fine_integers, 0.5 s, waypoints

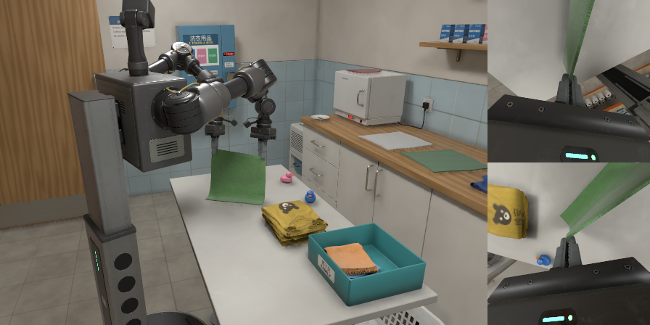R 551 -20 1005, -18 -11 -98, -12 99 -9, 3. L 425 160 1005, -17 -12 -98, -82 -53 21, 3. Base. Camera -433 -1229 1533, 56 76 -34, 80 -60 -2
55057,-1985,100474,1690,-29477,1460,288,42458,16012,100452,25907,-14127,-1411,278,0,0,0

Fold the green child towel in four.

57235,-894,97201,763,-29725,1455,0,44491,17491,97109,26107,-14191,-1344,46,1,6,4
